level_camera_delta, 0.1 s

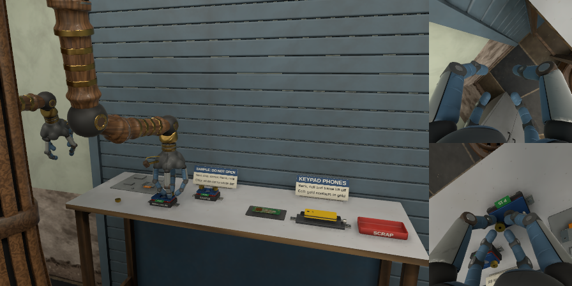R -185 517 1302, 0 100 0, 5 0 100, 32, tips 0 -26 179, 26 0 179, 0 25 179, -26 0 179. L -742 402 1559, -5 89 45, 95 19 -26, 80, tips 0 50 179, 50 0 179, 0 -49 179, -50 0 178. Base. Camera 571, 0 23 97, 100 0 0

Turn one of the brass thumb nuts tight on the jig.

R500501499500451500501t500500500i500500500m500500500r500500500 L500500500500500500501t500500500i500500500m500500500r501500500
